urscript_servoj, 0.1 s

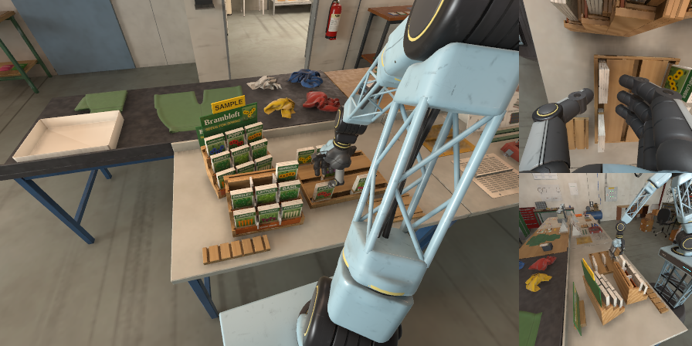R joints 39 22 11 123 -4 32 -23, 540 -257 169, 7 0 -100, 100 -5 7, 41, tips 0 -33 176, 30 31 178, 0 31 178, -30 31 178. Torso joints 507. Base. Camera 17 180 858, 66 -19 -73, -28 -96 0
servoj([0.6759, 0.3820, 0.1923, 2.1448, -0.0620, 0.5583, -0.3995])
rq_move(186)
set_thumb([0.000, -0.033, 0.176])
set_index([0.030, 0.031, 0.178])
set_middle([0.000, 0.031, 0.178])
set_ring([-0.030, 0.031, 0.178])
set_torso([0.507])
set_base([0.000, 0.000, 0.0000])

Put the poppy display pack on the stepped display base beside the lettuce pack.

servoj([0.6698, 0.3882, 0.1875, 2.1529, -0.0679, 0.5379, -0.3926])
set_thumb([0.000, -0.034, 0.176])
set_index([0.030, 0.032, 0.178])
set_middle([0.000, 0.032, 0.178])
set_base([0.000, 0.000, -0.0001])
